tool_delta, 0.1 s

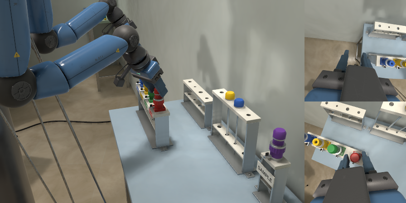R 2 378 889, 37 85 36, 70 0 -72, 41. L -74 338 1276, 51 85 8, 17 -1 -99, 41. Base. Camera 584, -2 43 90, 100 4 0

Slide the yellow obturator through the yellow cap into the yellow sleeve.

R503499495 L500500500 B500500500
